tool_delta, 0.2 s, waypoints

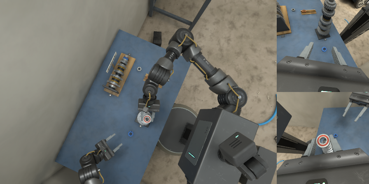R 49 921 -47, -5 65 -76, -100 0 7, 44. L -132 1023 -181, 62 64 45, 59 0 -81, 62. Camera 1231, 0 99 11, 100 0 0

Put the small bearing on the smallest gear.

R501505506500501500486 L501500501
